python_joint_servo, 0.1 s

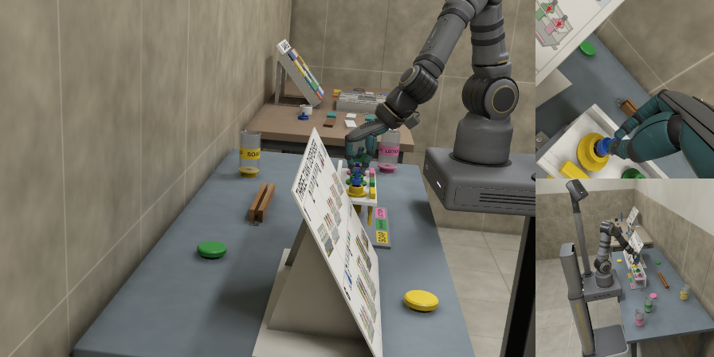R joints -21 10 26 129 -66 35 105, 380 226 158, 0 0 -100, 100 -9 0, 0, tips 13 31 105, 13 49 106, 6 37 57. Torso joints 579. Base. Camera 531 1601 539, 3 -96 -29, -100 -5 6
arm.servo_j([-0.360, 0.173, 0.459, 2.250, -1.157, 0.616, 1.830])
arm.gripper.move(0.000)
arm.move_thumb(0.013, 0.031, 0.105)
arm.move_index(0.013, 0.049, 0.106)
arm.move_middle(0.006, 0.037, 0.057)
torso.move(0.579)
base.move(0.000, 0.000, 0.000)

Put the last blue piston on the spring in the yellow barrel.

arm.servo_j([-0.368, 0.190, 0.455, 2.252, -1.186, 0.616, 1.863])
arm.move_thumb(0.014, 0.039, 0.103)
arm.move_index(0.014, 0.042, 0.104)
arm.move_middle(0.006, 0.037, 0.058)
